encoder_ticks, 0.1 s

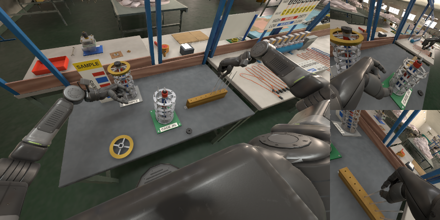R joints 38 78 -34 74 102 -57 -36, 471 -557 244, 5 2 -100, 94 35 5, 0, tips 15 37 124, 16 53 126, 6 43 73, -10 40 65, -21 39 59. L joints 51 32 -52 83 101 -52 14, 499 14 242, -41 -71 -58, -87 50 0, 29, tips 15 -16 125, 15 -76 125, 6 -44 74, -10 -40 66, -21 -39 60. Torso joints 343. Base. Head -21 54. Camera 65 -28 684, 53 -21 -82, -36 -93 0
2478,2938,1664,2890,3209,1397,1638,0,15,37,124,16,53,126,6,43,73,-10,40,65,-21,39,59,2629,2412,1454,2994,3200,1453,2207,29,15,-16,125,15,-76,125,6,-44,74,-10,-40,66,-21,-39,60,343,0,0,2048,1809,2667

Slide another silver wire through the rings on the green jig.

2479,2938,1664,2890,3209,1396,1639,0,16,45,122,17,47,124,7,43,71,-10,40,62,-20,39,56,2629,2412,1455,2994,3200,1453,2207,29,15,-16,125,15,-76,125,6,-44,74,-10,-40,65,-21,-39,60,343,0,0,2048,1809,2667
